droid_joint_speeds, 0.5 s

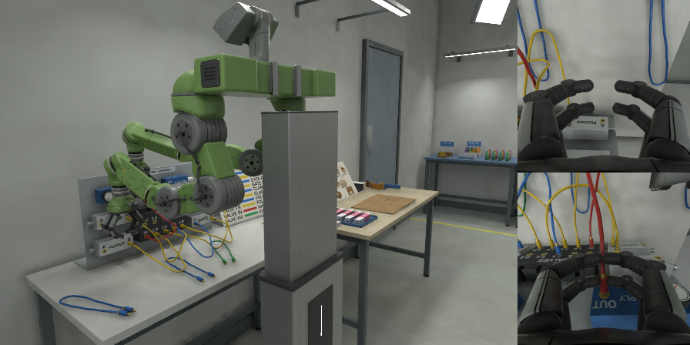R joints -29 43 48 18 49 -135 -10, 605 83 266, 4 0 -100, 2 100 0, 0, tips 18 -9 132, 18 6 131, -18 10 130, -18 -12 130. L joints 3 -22 86 49 59 -147 -33, 481 218 170, 0 0 -100, 0 100 0, 26, tips 18 21 131, 18 -21 131, -18 -21 131, -18 21 131. Torso joints 802. Base. Camera -641 818 578, 64 -76 -16, -77 -64 -2

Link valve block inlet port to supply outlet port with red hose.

[0.03, 0.25, -0.30, -0.02, -0.09, 0.13, -0.13, 1.00, 0.000, 0.000, 0.000, 0.000, 0.000, 0.000, 0.000, 0.000, 0.000, 0.000, 0.000, 0.000, 0.00, 0.04, -0.03, -0.02, -0.01, 0.01, -0.01, 0.79, 0.000, 0.000, 0.000, 0.000, 0.000, 0.000, 0.000, 0.000, 0.000, 0.000, 0.000, 0.000, 0.000, -0.001, 0.000, 0.000]
